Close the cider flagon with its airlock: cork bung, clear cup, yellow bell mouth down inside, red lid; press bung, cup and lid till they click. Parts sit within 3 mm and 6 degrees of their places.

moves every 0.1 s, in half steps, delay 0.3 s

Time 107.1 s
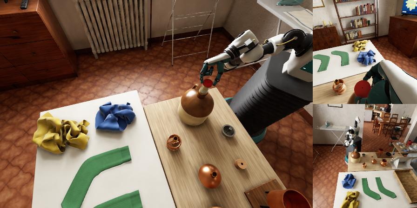C558 R570622362486574435402500521025t516519625i515572625m506545565r490542558l478541553e626653429

R504486501t500495500i500505500
R508480499t499492500i500509500m500499504r500499503l501499502
R517478497t499495500i500507500m500499505r500498503l501499504
R534482494m500500506r500498504
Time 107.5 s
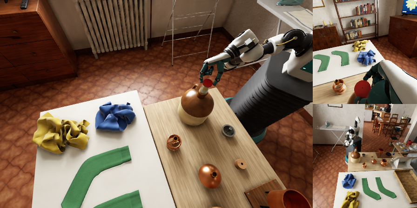C558 R570622362486574435402500521028t516517625i515575626m506545566r490542559l478540553e625653429

R546488494m500500504r500499503l500500504
R542496493m500500503l500500502
R527502497r500500502
R513506498m500500501l501500501
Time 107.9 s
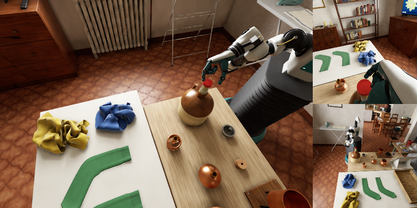C558 R575619361486574435402500521037t515511625i515583626m506544572r490540563l478539557e626652425

R506506499
R504508499r500500501
R502512498i499499500
R502516498
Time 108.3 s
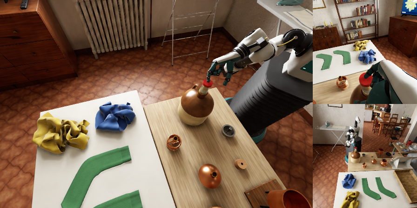C558 R579619361485574435402500521038t515511625i516583626m506544574r490540565l479539559e628655422

R500516498
R500516498i497497500
hold
hold
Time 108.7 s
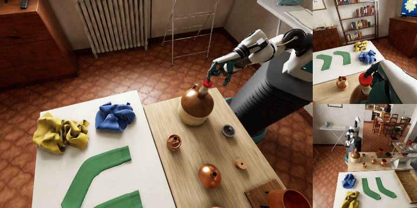C558 R580620361484574434402498522038t515511625i517584626m506544574r490540566l479539560e628656424

R501504496
R501498496
R501496496i496497499
R503494496i496497499
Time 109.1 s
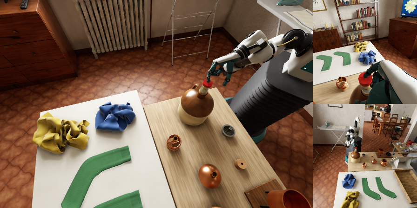C558 R580620361484573434402497521038t515511625i518583626m506544574r490540566l479539560e628656425

R502484498
R500470502i497498500
R487448504i500501500
R472432507i502502501
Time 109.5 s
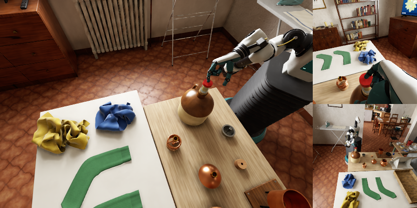C558 R579619360485574435402499521037t515511625i514582625m506544574r490540566l479539560e628655422

R458432511
R449440514
R451454514
R458466511
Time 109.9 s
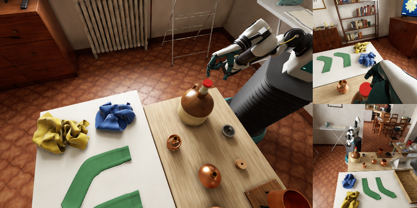C558 R575609361486574435402500521037t515511625i514582625m506544574r490540566l479539560e626649416

R470478509
R481486505
R491492503
R500494502
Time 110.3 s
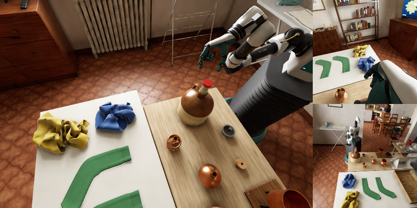C558 R564601364487574435402501521037t515511625i515582626m506544574r490540566l479539560e622639413

hold
hold
hold
hold
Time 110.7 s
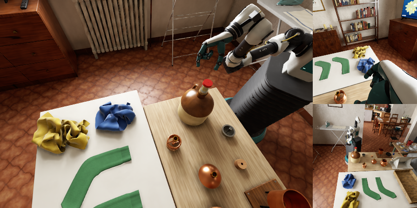C558 R562600364486574435402500521037t515511625i515582626m506544574r490540566l479539560e622637412

hold
hold
hold
hold
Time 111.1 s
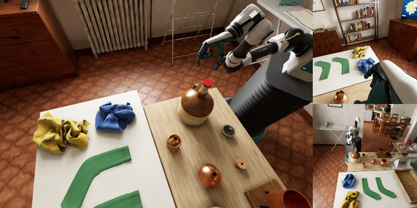C558 R562600364486574435402500521037t515511625i515582626m506544574r490540566l479539560e622637413

hold
hold
hold
hold
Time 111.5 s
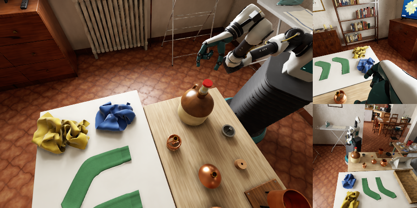C558 R562600364486574435402500521037t515511625i515582626m506544574r490540566l479539560e622637413

done
